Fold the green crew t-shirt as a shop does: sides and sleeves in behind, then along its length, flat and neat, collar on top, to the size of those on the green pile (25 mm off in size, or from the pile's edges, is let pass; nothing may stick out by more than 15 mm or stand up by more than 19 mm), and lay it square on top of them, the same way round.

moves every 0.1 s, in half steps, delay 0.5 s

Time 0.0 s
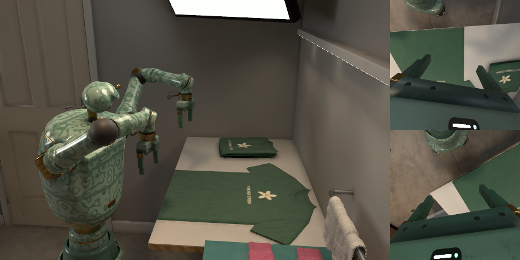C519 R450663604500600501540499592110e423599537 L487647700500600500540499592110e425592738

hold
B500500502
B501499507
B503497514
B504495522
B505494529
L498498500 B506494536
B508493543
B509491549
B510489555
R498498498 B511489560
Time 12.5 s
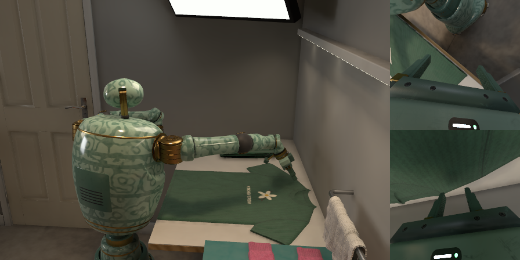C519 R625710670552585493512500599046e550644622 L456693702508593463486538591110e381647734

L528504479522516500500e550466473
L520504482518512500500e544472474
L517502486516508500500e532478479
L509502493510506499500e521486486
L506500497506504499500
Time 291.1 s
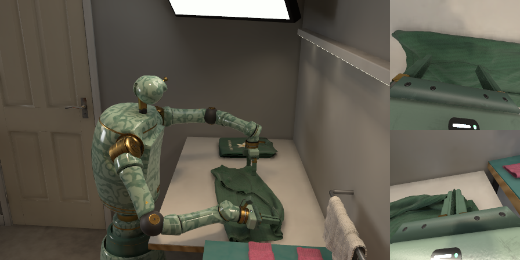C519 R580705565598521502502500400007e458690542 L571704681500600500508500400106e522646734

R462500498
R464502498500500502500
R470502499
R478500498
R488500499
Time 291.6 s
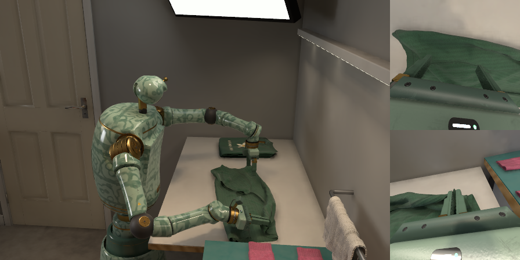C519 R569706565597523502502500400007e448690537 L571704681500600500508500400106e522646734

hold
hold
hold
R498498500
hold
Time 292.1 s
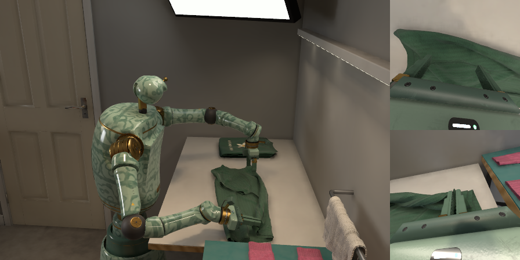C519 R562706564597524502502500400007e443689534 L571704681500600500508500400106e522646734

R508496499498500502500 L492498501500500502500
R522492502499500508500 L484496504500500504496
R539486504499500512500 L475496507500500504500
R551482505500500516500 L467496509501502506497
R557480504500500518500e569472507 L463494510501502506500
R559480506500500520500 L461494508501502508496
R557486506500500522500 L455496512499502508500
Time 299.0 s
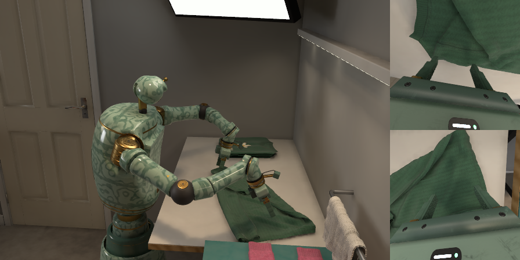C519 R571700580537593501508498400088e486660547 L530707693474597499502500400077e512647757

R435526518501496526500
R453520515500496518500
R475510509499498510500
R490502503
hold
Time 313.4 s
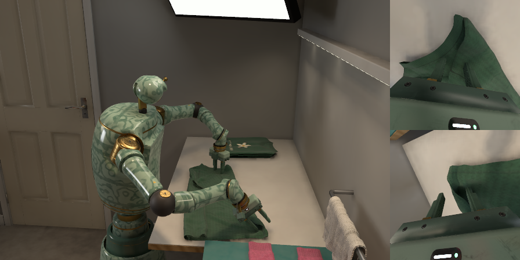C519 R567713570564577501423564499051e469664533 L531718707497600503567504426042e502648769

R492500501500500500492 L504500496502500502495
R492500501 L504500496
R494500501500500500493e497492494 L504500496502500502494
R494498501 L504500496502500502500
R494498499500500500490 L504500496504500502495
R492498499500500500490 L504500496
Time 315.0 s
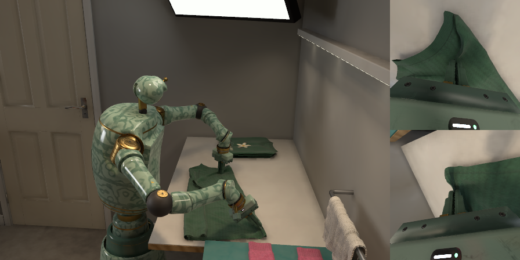C519 R563713570564577501423564499003e467663531 L534718703494600506566509426003e507648763

R480492500500500496500 L506482503491504491500
R476492498501502494500 L512482503493508495500
R472494499501502494500 L517486504496512496500
R468496499501502494500 L520490504498514498500
R468496499503502494500 L521492506500516500500
R468496499 L523492506500516500500
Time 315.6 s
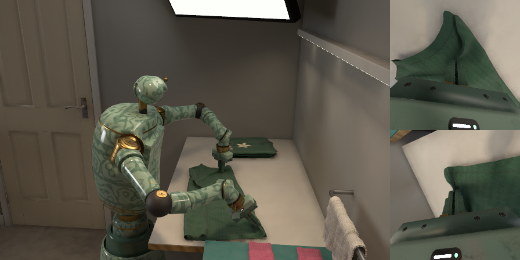C519 R562712570565576501424565499003e465662529 L534716703498600503566503425003e505648766

R468498499502502496500 L523494506500516500500
R468500499501502494500 L523496506500518500500
R468502499503502494500 L525500506500518498500
R468504499504502496500 L526502503500520498500
R468504499502502496500 L527504505500520500500
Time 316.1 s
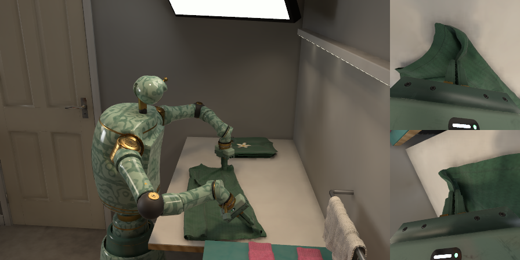C519 R555711569569572501428569501003e459662526 L539713705500600500558500419003e504647767

R470506499502502496500 L525504506500518500500
R476504498502502496500 L519504504500514500500
R482502500 L514502503500512498500
R490500501502500498500
R496500500
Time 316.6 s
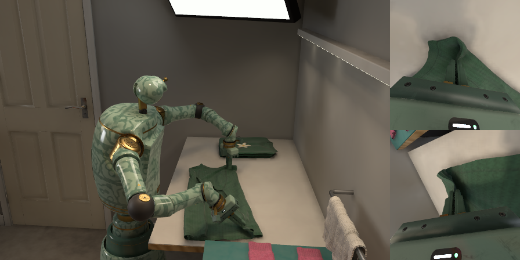C519 R545712569572569501431572504003e450662523 L546713706500600500542500409003e506649764

hold
hold
hold
R494498499 L500500500494500501500
R490500499 L498500500486500497500
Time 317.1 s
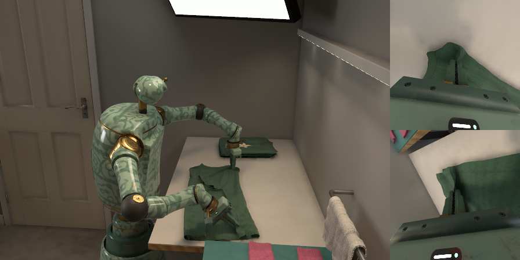C519 R541713569574567501433574506003e446662521 L550714707501600500532500405003e507649764

R486500499 L496502500478498496500
R482500500 L496502500471498495500
R480500498 L498502500469500495500
R480500498 L498502500469500493500
R480498500 L496502500469498493500
R480500500 L496502500469498495500
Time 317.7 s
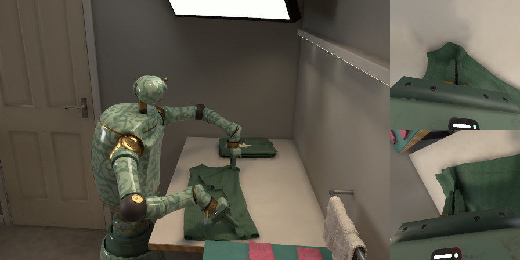C519 R539713569575567501433574506003e445661521 L550714707502600493533493406003e503651767

R480500500 L498502500469498495500
R482500498 L498502500471498495500
R486500497 L498502500475498494500
R488500499 L498500500483500496500
L498500500492500499500
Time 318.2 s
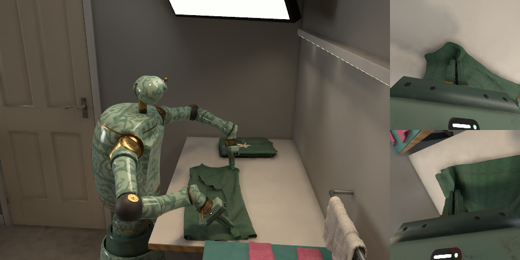C519 R534713568575567501433574506003e441660520 L550715707507594467533466412003e493654776

hold
hold
hold
hold
hold
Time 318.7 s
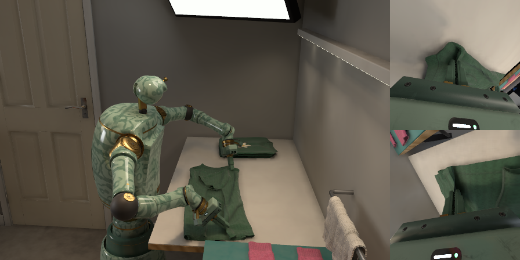C519 R530713568575567501433574506003e438659519 L549715707511585448532447421003e488655779

hold
R506498499
R516498500
R524498500
R528498501
R522498504
R511500511
R495500513
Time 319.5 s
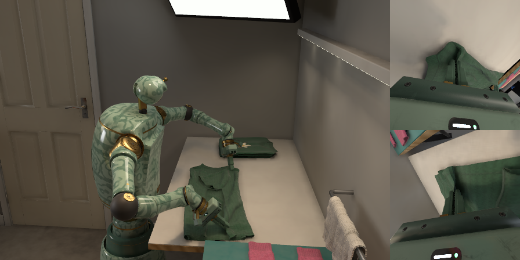C519 R532713568574567501433574506003e439659519 L549715707511585448532447421003e488655779

R481502512500500502500
R479502508
R482502504500500502500
R490500501
hold
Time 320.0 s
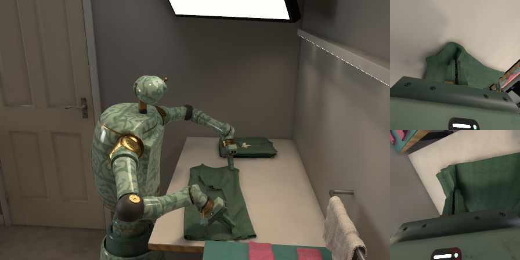C519 R536713570574567501433574506003e443661521 L549715707511585448532447421003e488655779

hold
hold
hold
hold
hold
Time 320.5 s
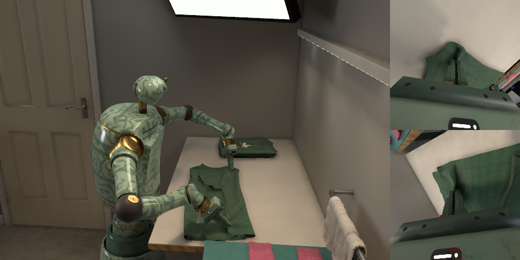C519 R533714571573568501432573506003e442661520 L549715707511585448532447421003e488655779

hold
R494498501500500500510 L500498500500500500510
R492498501500500500511 L500498500500500500511
R490496499 L498496502
R490494499 L496494504
R480490500 L497488512
R470488501 L496484522
R462484500500500502500 L495478531
R458478500499500506500 L491472535
R460466500499500512500 L491458535502500500500
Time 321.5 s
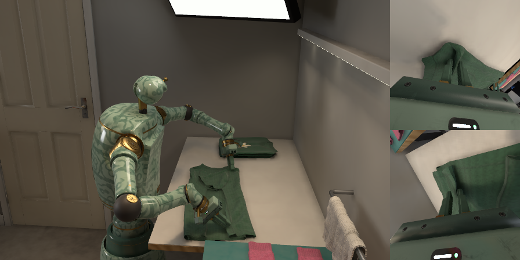C519 R531713571573568501432573506014e440660520 L549715708511585448532447421014e487655780

R464452500500500516500 L491446531508500501500
R472440497500500524500 L492436521516500502500
R480438498499500528500 L495436509520502502500
R488458501500500520500 L498458500514502503500
hold
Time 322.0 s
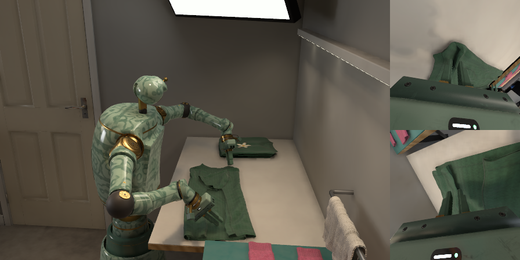C519 R521708571570571501429570506014e434655518 L548708715512585448532448421014e482651783

hold
R500498500
hold
hold
hold
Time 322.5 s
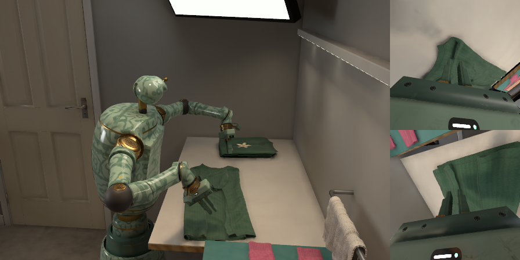C519 R516696571558582501418557506014e435650517 L546696718510590458532458415014e483647783

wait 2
L500498498
R502498504500498500500 B500500498
R505498508 B500499496
R507500509500498500500 B500499495
R507500511500498500500 L498500500 B500499493
R510500515500496500500 B500499491
R512498519500496500500 B500499489
R514500521500494500500e529506507 B500498488
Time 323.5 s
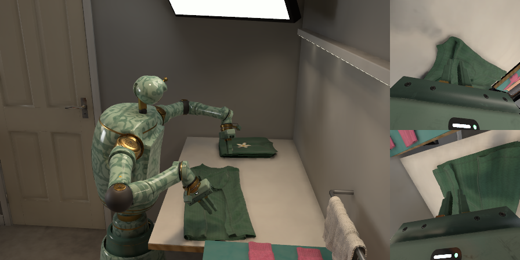C519 R517696571558582501418557506014e435650517 L547696717509590458532458415014e484647783

R516500525500494500500e533504507 B501498486
R519498526500494500500 B501498484
R519500528500494500500 B500498483
R521498532500492500500 B500497482
R521498534500492500500 B500497481
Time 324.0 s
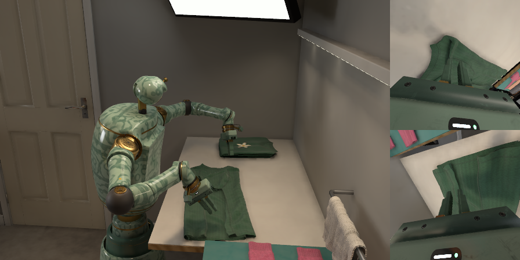C519 R517696571557582501418557506014e436652517 L549696712508590458529458414014e488647780

R524500536500492500500 B501497479
R526500538500492500500 B501497478
R526498540500490498500 B500497477
R526498540500490498500 B500497477
R524498542500490500500 B500497477
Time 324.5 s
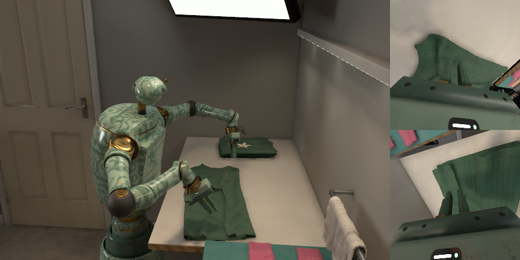C519 R517696571557582501418557505014e437654516 L551696703505590458524458413014e494647775

R528500541500490500500 B501497476
R528500543500490500500 B501497475
R528498543500490500500 B500496475
R528498543500490500500 B500496475
R526498542500490498500 B500496475
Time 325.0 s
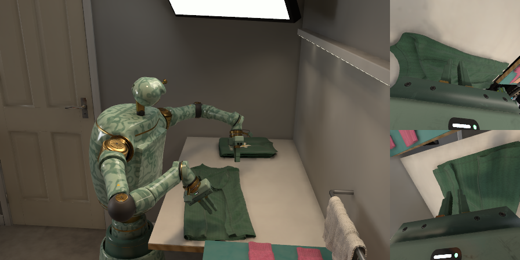C519 R517696571557582501418557505014e437658517 L555696688502590457516458411014e505647764

R528500541500490498500 B501497475
R528500541502490500500 B501497476
R526498542502492500500 B501497477
R526498540500492500500 B500497477
R526498538500490500500 B500497478
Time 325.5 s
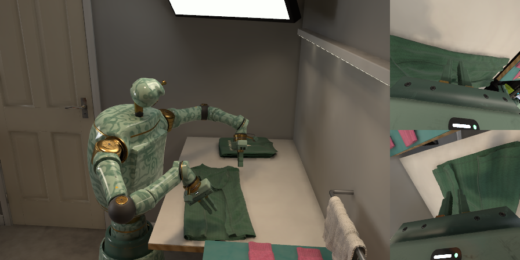C519 R517696571557582501418557505014e436661518 L557696673498590457508458410014e514647754

R524498536500490500500 B500497479
R521498534500492498500 B500497480
R521498532500494498500 B500497481
R519498532500494500500 B501497482
R519500528500492500500 B501498483
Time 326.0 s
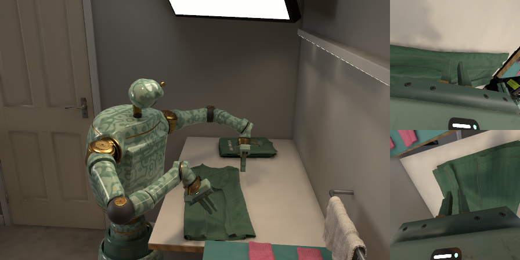C519 R517696571557582501418557506014e435662519 L558696659494590458500458409014e522647743

R516500525500494500500 B500498485
R514498523500494500500 B500498487
R512498521 B500498488
R512500517500496500500 B500499490
R510500515 B500499492
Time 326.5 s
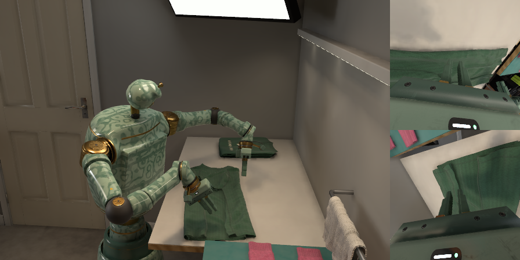C519 R517696570557582501418557505014e434663521 L557696648491590458493458410014e528647734

R507498513500498498500 B500499493
R505498508500498498500 B500499495
R502498504 B500500497
hold
hold
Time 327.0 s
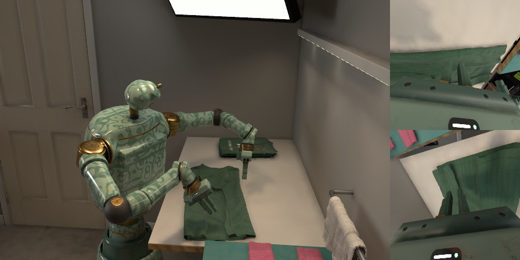C519 R517696570557582501418557506014e433664522 L557696642489590459490458410014e530647729

hold
hold
R494500499504508504503 L496498484504498500503
R490500499507516507505 L493498467506498497505
R485500495509522511500 L489498451510496497500
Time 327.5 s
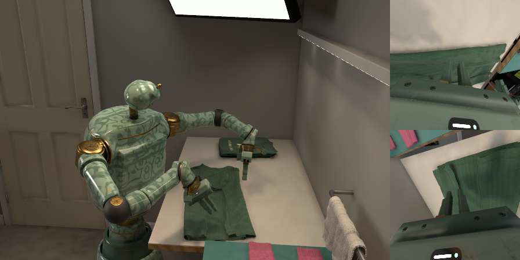C519 R517696570558582501418557506014e432664522 L557696640489590459489458410014e532647727

R483500496513528513503 L488496441512496497503
R481502496514530515500 L488496437512494495500
R481502494514530515503 L488498437512494495503
R481502494514530515500 L486496437512494495500
R481500496514530515503 L486496435512496497503
R480500496516530515500 L488496435512496497500
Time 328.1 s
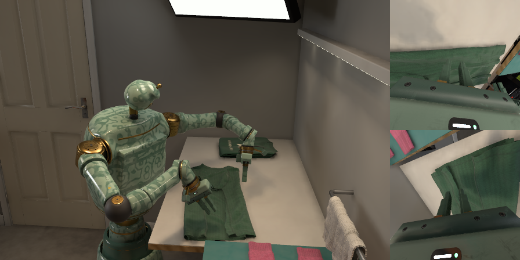C519 R514696570553585498417552519022e433661522 L555696632491593463490463408022e537649717

R480500496515532513500 L488496437512494495500
R481502494513530513500 L488496437512494495500
R481502496514530515505 L488496437512496495505
R481502496514530515500 L488498439512496495500
R481502496512530515503 L488500441512496497503
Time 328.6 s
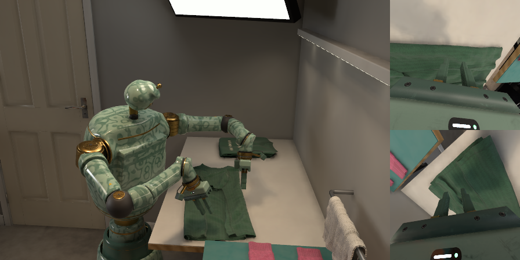C519 R510697569540592497420536548028e435657522 L552696615495596474494473404028e543648697

R483506496509532513500 L490506443510496497500
R486510497507534511500 L495512446508498499500
R486512497505534512500 L497516450506498499500
R485512495503534512504 L497516450504500500504
R485512495503534512500 L497516450504500500500
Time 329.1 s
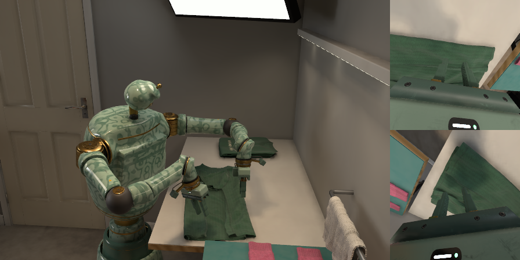C519 R505698567528596500434519573036e435653521 L549695598500599485497485401036e544645675

R485512495503532514503 L497516450506500499503
R485512495503532512500 L499516450506498497500
R486512497505534512500 L499516448506498497500
R486512497505534512500 L497516448506500499500
R486510497503532512503 L497514450506500499503
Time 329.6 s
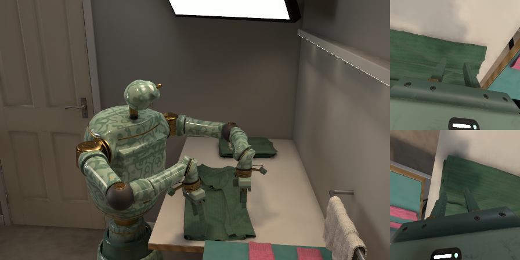C519 R501700566518598498456510589040e436650521 L548699585500600491499491400040e541646661

R488510497503526510500 L498510460
R492506499503518508500 L499508472502500498500
R496502498502510504500 L499504486
hold
L500498500
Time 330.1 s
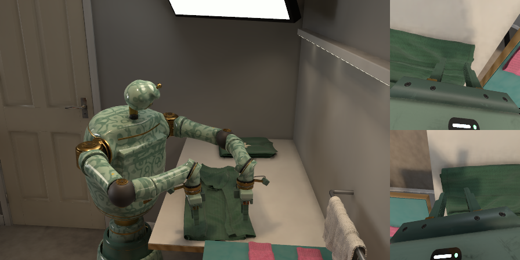C519 R498704565506600499485502599043e437647522 L548703571500600498500498400043e533647643

hold
hold
R493520495e494520499 L494518501
R491540491e490534497 L488538501
R493550493e492538499 L488550499
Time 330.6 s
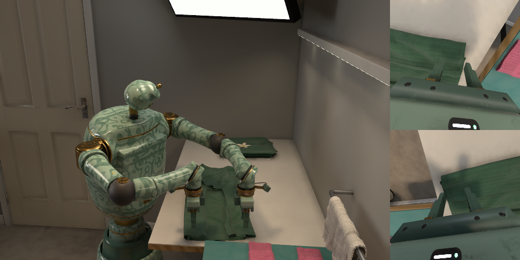C519 R496705564500600500500500600046e438646522 L548705564500600500500500400046e526648633

R498544496e496532502 L496544498
R498528500 L498528500
hold
hold
hold
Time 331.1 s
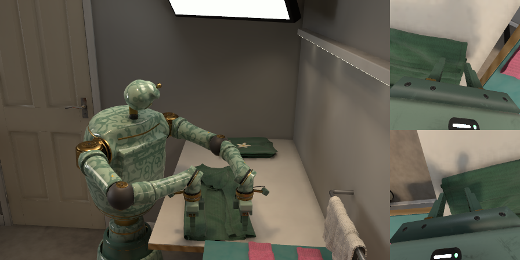C519 R495712563500600500500500600046e436652522 L546712564500600500500500400046e526652633

hold
hold
L500498502
hold
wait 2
R498508500 L498508500
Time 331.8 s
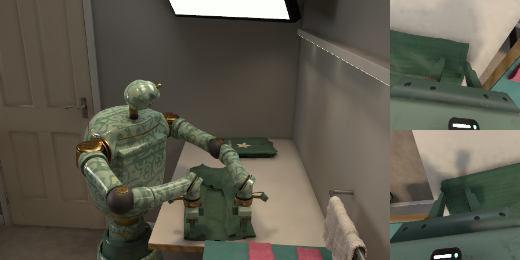C519 R495716563500600500500500600046e436654522 L546716564500600500500500400046e525654633

R498516500 L498516500
R500514500
L500504502
L500500502
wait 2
R498504500 L500502500
R498506500
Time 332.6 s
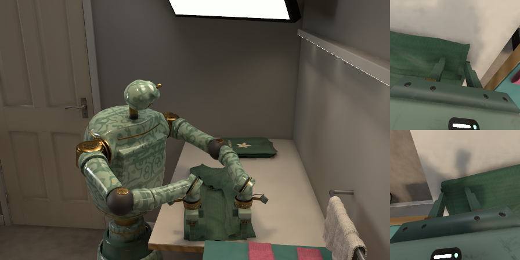C519 R495718563500600500500500600045e436656522 L546718564500600500500500400046e525655633

L500502500
L500502500
hold
hold
hold
L500504500
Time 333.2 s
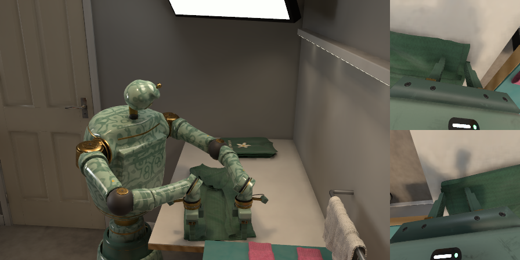C519 R495718563500600500500500600045e435656522 L546718564500600500500500400046e525655633

hold
L500504500
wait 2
R500506502500500500494 L500504502500500500494
R500506504500500500490 L500504504500500500490
R499504506 L501506506
R499504508500500500493 L499506506500500500493
R499506508 L499504508
R499506508502500502493 L501506508502500500494
L501506506
R499504506500500500494 L501506506500498502493
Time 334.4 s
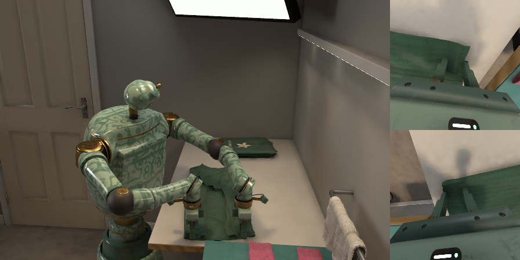C519 R495718563500600500500500600036e436656522 L546719565500600500499500400036e525655634

R499504508 L501506508
R501506508500500500494 L501506508500500500494e507496507
R499506506 L499506508
R499504506502502500493 L501506508502500500493
R499504508502502500493 L501506508502500500493
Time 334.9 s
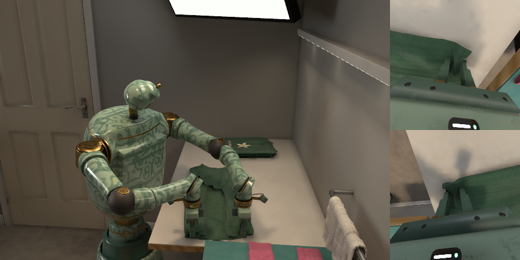C519 R495718564500600500500500600018e436656523 L546718566500600500499500400019e526655635

R499506508 L501504508
L501504508
hold
hold
hold
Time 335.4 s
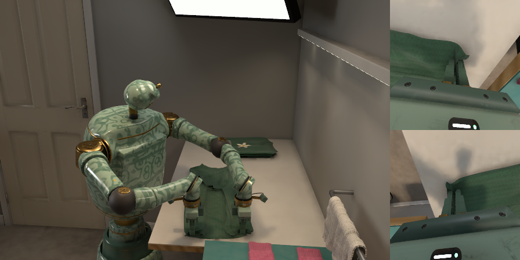C519 R495718566501600500500500600005e437656523 L546718568500600500500500400006e528654637

hold
R499494506500498502500 L500494502
R499482508 L500482502
R499470508 L500466502500498500500
R499460510 L500456504
R499456512 L499454508
R499456514 L499456514
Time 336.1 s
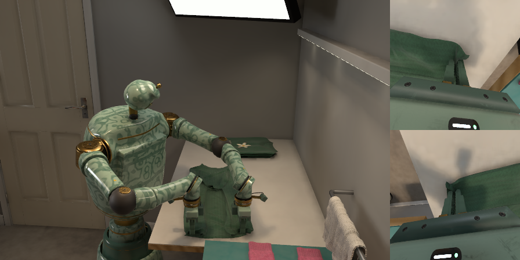C519 R495718566501600500500500600005e438655523 L546718568500600500500500400006e529654638

R500456516 L500456516
R500456516 L500456516
R499464512 L499464512
R499474508 L499476508
L498488504
